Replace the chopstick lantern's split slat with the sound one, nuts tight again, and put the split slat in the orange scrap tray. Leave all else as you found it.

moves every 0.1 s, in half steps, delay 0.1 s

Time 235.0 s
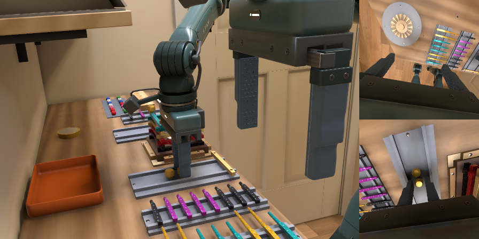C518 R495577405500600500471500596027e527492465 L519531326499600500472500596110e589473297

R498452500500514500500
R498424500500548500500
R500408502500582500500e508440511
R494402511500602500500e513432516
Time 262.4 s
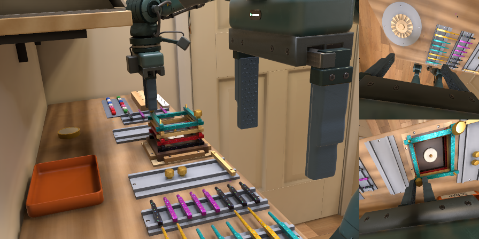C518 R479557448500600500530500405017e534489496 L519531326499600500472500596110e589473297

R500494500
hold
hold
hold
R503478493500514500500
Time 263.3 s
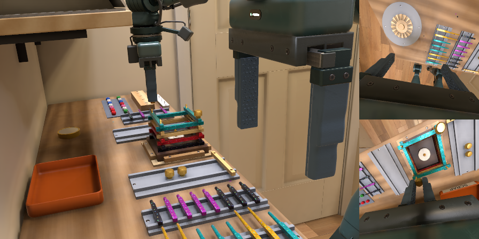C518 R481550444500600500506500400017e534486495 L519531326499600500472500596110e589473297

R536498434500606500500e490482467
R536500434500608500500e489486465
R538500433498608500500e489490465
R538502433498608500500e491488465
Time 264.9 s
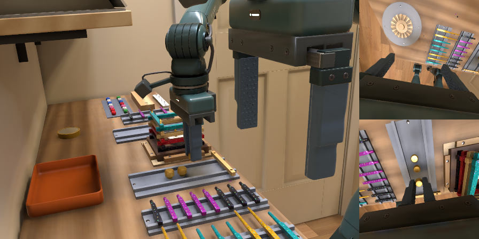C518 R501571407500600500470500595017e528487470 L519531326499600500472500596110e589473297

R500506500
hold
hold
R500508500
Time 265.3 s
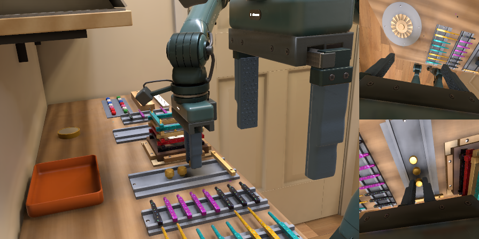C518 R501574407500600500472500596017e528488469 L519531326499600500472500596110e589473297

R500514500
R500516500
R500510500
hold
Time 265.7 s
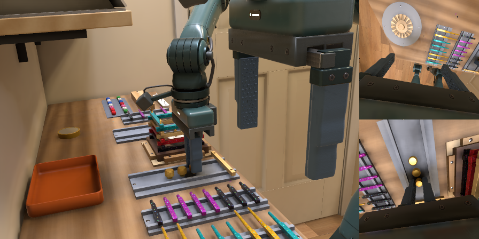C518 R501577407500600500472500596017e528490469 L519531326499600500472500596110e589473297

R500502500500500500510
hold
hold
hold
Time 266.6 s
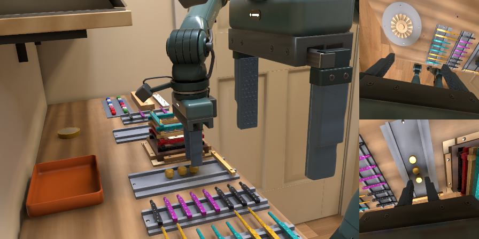C518 R501571407500600500479500598027e528488470 L519531326499600500472500596110e589473297

R499408504500604500500e512438510
R500414512500606500500e515442515
R506440540500606500500
R512468571500608500500
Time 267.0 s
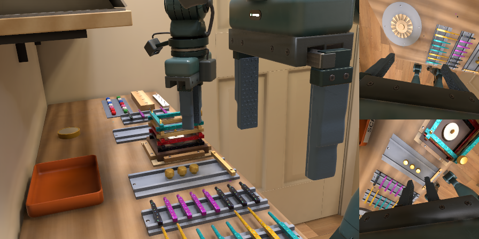C518 R501553409499600499550501587027e530475473 L519531326499600500472500596110e589473297

R513488589502608498500
R513498589500606498500
R513514579500592500500e521502565
R511526565502574500500e516518558
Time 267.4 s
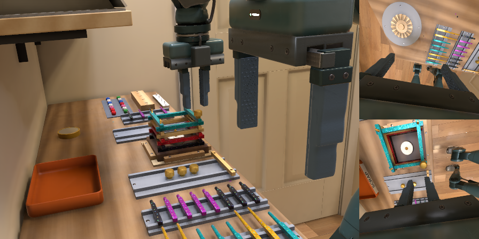C518 R504550427500600499596500528027e535469487 L519531326499600500472500596110e589473297

R506534540502546500500
R503532514
R500522502
hold
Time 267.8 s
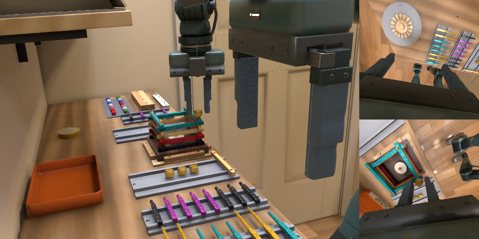C518 R506557434500600500600500500027e537473495 L519531326499600500472500596110e589473297

hold
hold
R500500498500496500482
R499502496500486500500
R500502498500446500500
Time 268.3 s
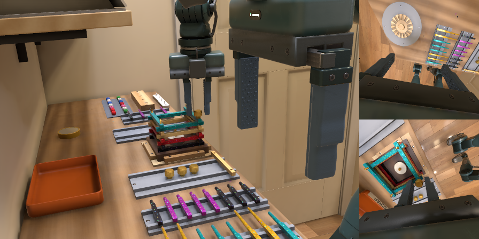C518 R505557434500600500600500502023e537473495 L519531326499600500472500596110e589473297

R500502498500402498500
R500502498500380498500
R502502498500376500500e499512504
R502500498500376500500
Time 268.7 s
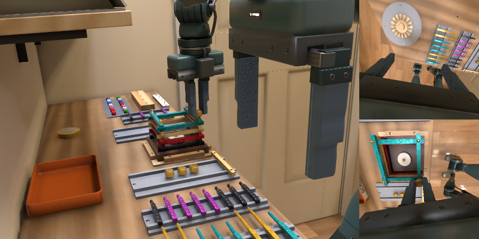C518 R505557433500600500582500557017e536476495 L519531326499600500472500596110e589473297

R502500500500378498500
R502502500500376498500e501506506
R502502500500378498500
R502500500500376498500
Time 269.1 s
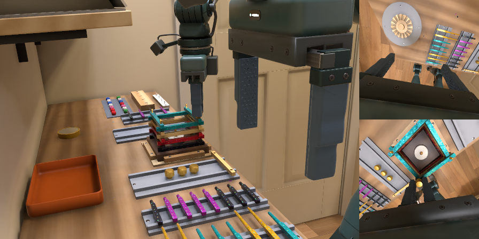C518 R505557433500600500506500600017e536478496 L519531326499600500472500596110e589473297

R502500500500374498500
R502500500500376500500e501504504
R502500500500376500500
R500500500500378498500
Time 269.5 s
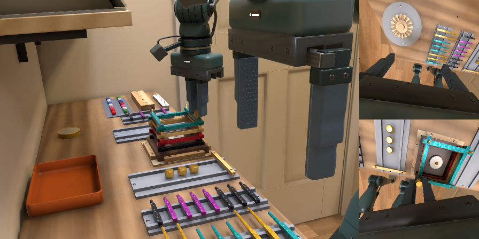C518 R505557433500600500425500567017e536480497 L519531326499600500472500596110e589473297

R500500500500376498500
R500500500500374498500e501506504
R500500500500376500500
R500500500500376500500
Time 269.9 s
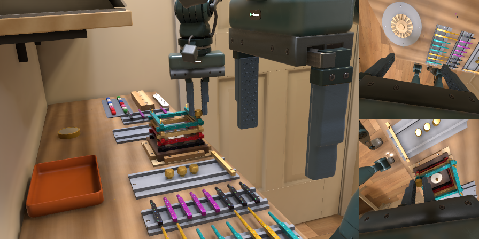C518 R505557433500600500401500484017e536481498 L519531326499600500472500596110e589473297

R500500500500376500500e501504504
R500500500500376500500
R500500500500374500500
R500500500500376500500
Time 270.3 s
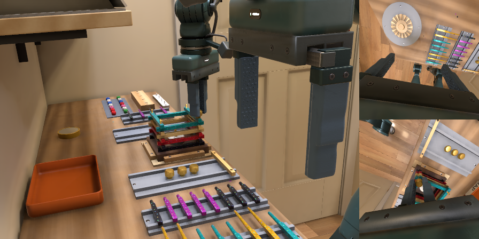C518 R506557433500600500451500413017e536483498 L519531326499600500472500596110e589473297

R498500500500376500500e500502500
R498500500500378500500
R500500498500392500510
R500502498500476500500
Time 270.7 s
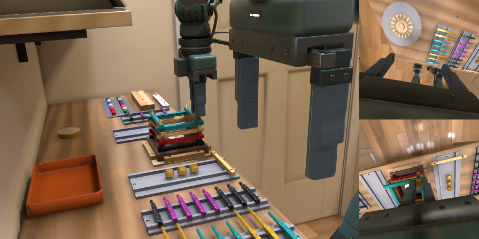C518 R505557433500600500539500408017e536484499 L519531326499600500472500596110e589473297

R500502500502564500500e500494498
R500500500502612500500
R500498500500624500500
R500500500500624500500e502490502
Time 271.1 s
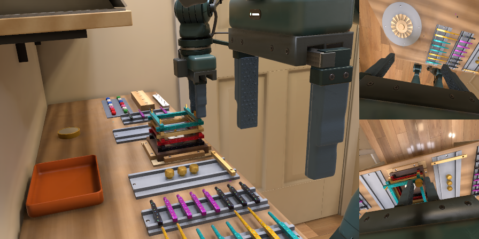C518 R505557433500600500516500401027e536484498 L519531326499600500472500596110e589473297

R500500500500622500500
R500500500500622500500
R500500500500624500500
R500500500500624502500e502488500
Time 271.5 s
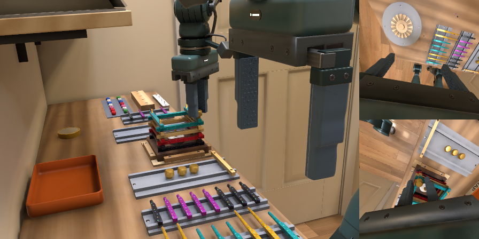C518 R505557433500600500433500426027e536483498 L519531326499600500472500596110e589473297

R500500500500622502500
R500500500500624500500
R500502500500622500500
R500502500500622500500e502488500
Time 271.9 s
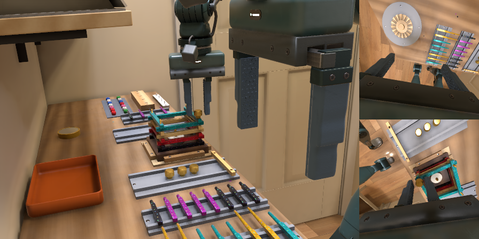C518 R505557433500600500400500506027e536481497 L519531326499600500472500596110e589473297

R500500500500624500500
R500498500500624500500
R500500502500624502500
R500500500500624502500e501488496
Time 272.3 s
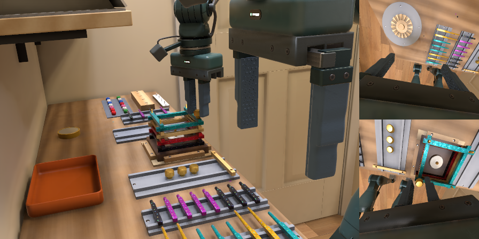C518 R505557433500600500442500581027e536479497 L519531326499600500472500596110e589473297

R500500500500624500500
R500498500500624500500
R500500500500624500500e501486496
R500500500500622500500
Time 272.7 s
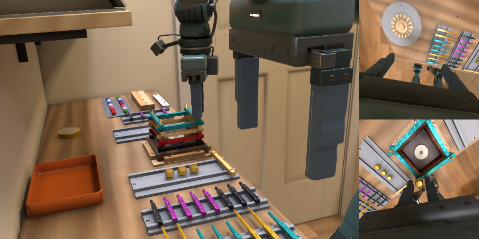C518 R505557433500600500528500596027e537478496 L519531326499600500472500596110e589473297

R500500500500624500500
R500500500500622500500
R500500500500616500484e500486492
R500500500500578500500
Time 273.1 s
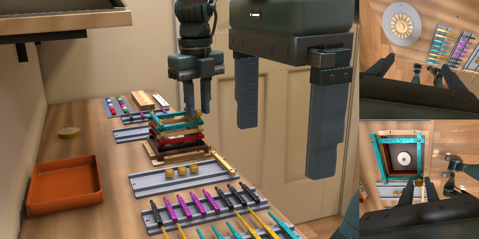C518 R505557433500600500592500539027e537475495 L519531326499600500472500596110e589473297

R500500500500536500500
R500500500500510500500
hold
R500500500500500500492
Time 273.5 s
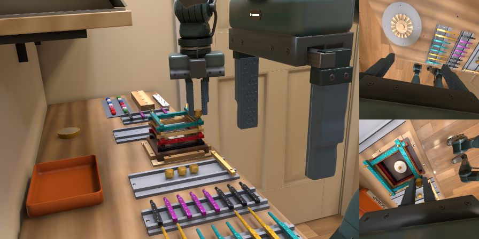C518 R505557433500600500600500504017e537474495 L519531326499600500472500596110e589473297

hold
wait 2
R500500500500450500500
R500500500500400500500
R500500500500376500500
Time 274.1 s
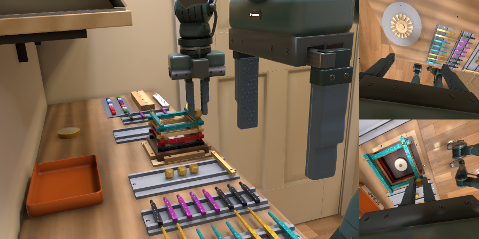C518 R505557433500600500596500526017e537474495 L519531326499600500472500596110e589473297

R500500500500374500500e498508502
R500500500500374500500
R500500500500378500500
R500500500500376500500
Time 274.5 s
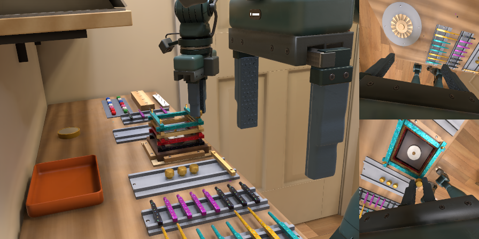C518 R505557433500600500539500592017e537476496 L519531326499600500472500596110e589473297

R500500500502376500500
R500500500502378500500e500502500
R500500500500376500500
R500500500500376500500
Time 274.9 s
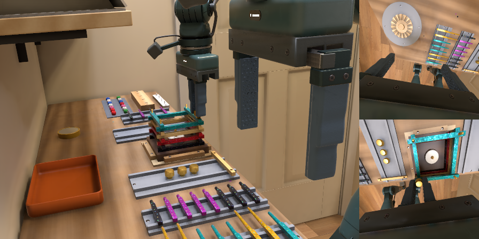C518 R505557433500600500453500588017e536479497 L519531326499600500472500596110e589473297

R500500500500374500500
R500500500500376500500e498508498
R500500500500378500500
R500500500500376500500
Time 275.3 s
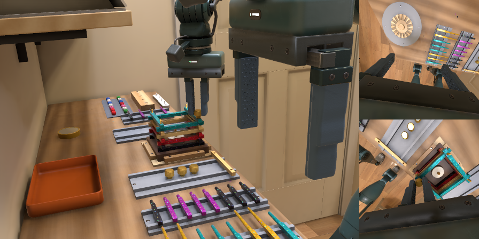C518 R505557433500600500401500517017e536481498 L519531326499600500472500596110e589473297

R500500500500376500500e500504502
R500500500500376500500
R500500500502376500500
R500500500502374500500
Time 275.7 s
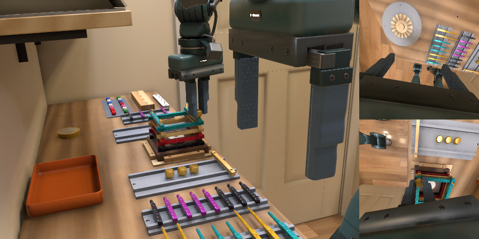C518 R505557433500600500425500433017e536482498 L519531326499600500472500596110e589473297

R500500500500376498500e500502502
R500500500500378498500
R500500498500376500500
R500500500500376500500
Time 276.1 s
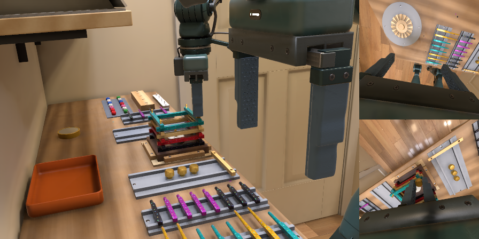C518 R505557433500600500505500400017e536483498 L519531326499600500472500596110e589473297

R500500500500392500510e500500500
R500500500500476500500
R500500498500564500500
R500500500500614500500
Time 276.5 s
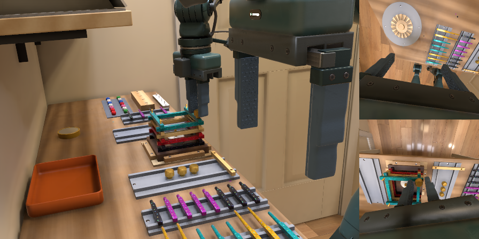C518 R505557433500600500546500411027e536484499 L519531326499600500472500596110e589473297

R500500500500622500500e499494496
R500500500500624500500
R500500500500624500500
R500500500500622500500e499494496
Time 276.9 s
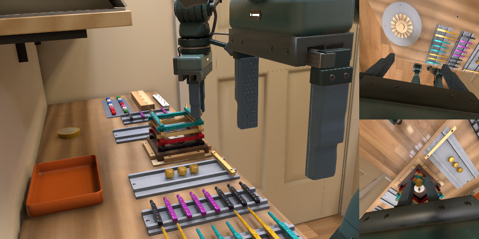C518 R505557433500600500461500408027e536483498 L519531326499600500472500596110e589473297

R500500500500624500500
R500500500500624500500
R500500500500622500500e502488500
R500500500500624500500
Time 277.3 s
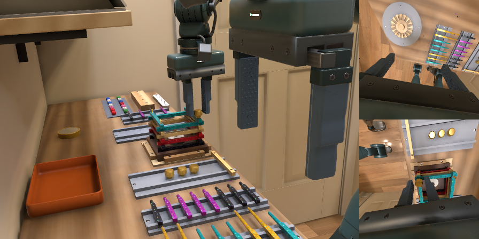C518 R505557433500600500404500472027e536482498 L519531326499600500472500596110e589473297

R500500500500624502500
R502502500500622500500
R500500500500624500500e502488498
R500500500500622500500
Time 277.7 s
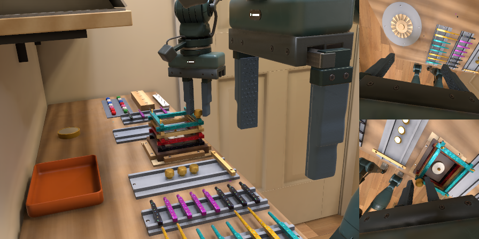C518 R506557433500600500418500558027e536481498 L519531326499600500472500596110e589473297

R500498500500622500500
R500500500500622500500
R498500500500624500500e501486496
R500500500500624500500
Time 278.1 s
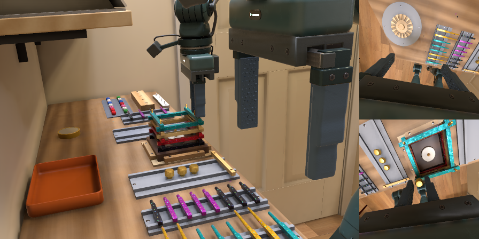C518 R505557433500600500494500600027e537479497 L519531326499600500472500596110e589473297

R500498500502622500500
R500500502502622500500
R500500500500624500500e501486494
R500500500500622502500
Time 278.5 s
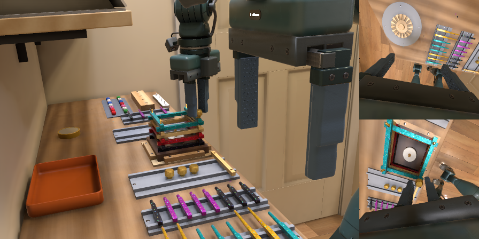C518 R505557433500600500574500567027e537477496 L519531326499600500472500596110e589473297

R500500500500614500484
R500500500500576500500
R500500500500536500500
R500500500500510500500
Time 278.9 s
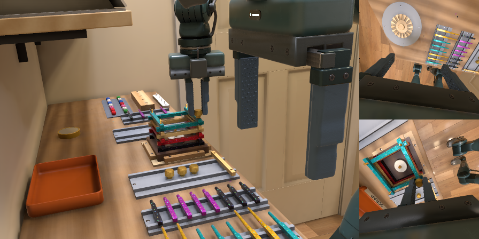C518 R505557433500600500600500506017e537474495 L519531326499600500472500596110e589473297

hold
R500500500500500500493
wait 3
R500500500500450500500
R500500500500400500500
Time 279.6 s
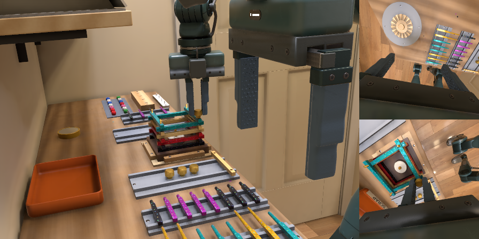C518 R505557433500600500600500507017e537474495 L519531326499600500472500596110e589473297

R500500500500378500500e498510502
R500500500500378500500
R500500500500378500500
R500500500500376500500e498510500
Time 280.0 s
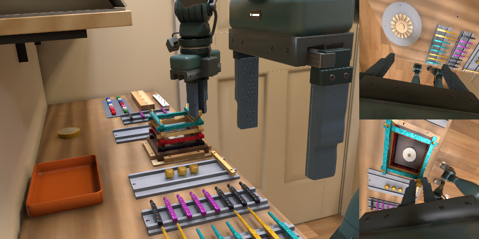C518 R505557433500600500559500581017e537476496 L519531326499600500472500596110e589473297

R500500500500376500500
R500500500500376500500
R500500500500376500500e500504502
R500500500500376500500
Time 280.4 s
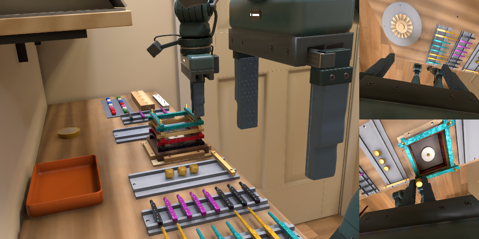C518 R505557433500600500473500596017e537479497 L519531326499600500472500596110e589473297

R500500500500376500500
R500500500500378500500
R500500500502376500500
R500500500502376500500e497504496
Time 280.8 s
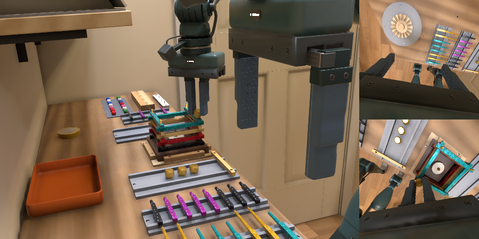C518 R505557433500600500408500539017e537480498 L519531326499600500472500596110e589473297

R500500500500376500500
R500500500500376498500
R500500500500376498500
R500500500500376500500e500502500
